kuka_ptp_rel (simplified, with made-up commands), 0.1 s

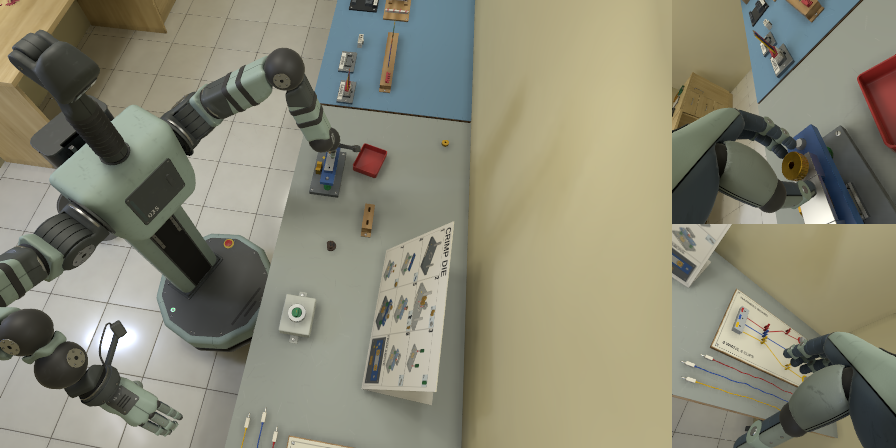R joints 163 57 43 105 71 -14 -47, 480 -344 386, 0 0 -100, 100 0 0, 81, tips 13 -10 103, 18 89 104, 3 90 105, -11 90 102. L joints 133 27 -12 114 46 -14 87, 311 493 102, 1 0 -100, 60 -80 0, 34, tips 13 -16 105, 20 -62 106, 6 -63 105, -8 -34 55. Torso joints 755. Base. Camera 800 -204 1241, -26 37 -89, 83 55 -1

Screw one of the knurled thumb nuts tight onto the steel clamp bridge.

R: PTP_REL {A1 -0.02, A2 0.02, A3 -0.02, A4 -0.05, A5 -0.02, A6 0.00, A7 -0.06}
L: PTP_REL {A1 -1.44, A2 1.86, A3 1.16, A4 -5.10, A5 1.87, A6 -7.87, A7 6.05}
